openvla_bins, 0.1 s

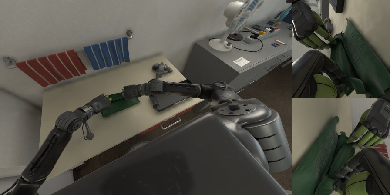R -111 -25 612, -36 -15 92, -89 34 -30, 0, tips 16 41 124, 23 53 126, 4 50 125, -13 47 122, -28 49 110. L -243 28 577, -28 -19 94, -90 39 -18, 0, tips 16 -42 123, 21 -56 126, 4 -56 125, -12 -50 122, -27 -52 109. Base. Head -26 57. Camera 1348, 0 -54 -84

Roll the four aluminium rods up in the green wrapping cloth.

130 132 127 130 128 129 0 128 128 128 128 128 128 128 128 128 128 128 128 128 128 128 130 132 127 130 127 128 0 128 128 128 128 128 128 128 128 128 128 128 128 128 128 128 128 128 128 128 128
